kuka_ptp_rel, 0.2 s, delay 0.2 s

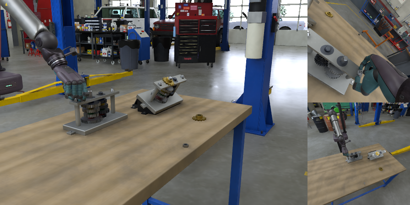R joints -6 34 -1 96 -4 14 5, 632 61 970, -1 -1 -100, 100 5 -1, 11, tips 18 29 107, 18 65 108, 7 44 74, -10 40 66, -21 39 60. Torso joints 699. Base. Camera 1447 -638 1256, -54 80 -27, 83 56 0

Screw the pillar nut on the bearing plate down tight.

PTP_REL {A1 10.60, A2 7.06, A3 13.13, A4 -6.28, A5 0.81, A6 11.25, A7 -23.27}
GRIP(10.7)
